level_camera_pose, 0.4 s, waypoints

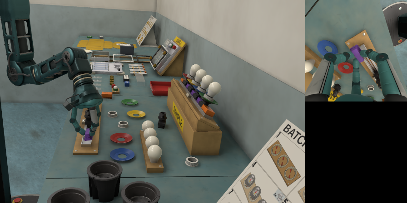R -175 449 907, 9 100 0, -57 5 82, 16, tips 0 -15 150, 17 10 152, -12 7 150. Base. Camera 1318, 2 34 94, 100 -7 0
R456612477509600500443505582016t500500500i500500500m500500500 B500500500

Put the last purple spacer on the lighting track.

R454615483510599501440505580001t500504498i488493494m507496496
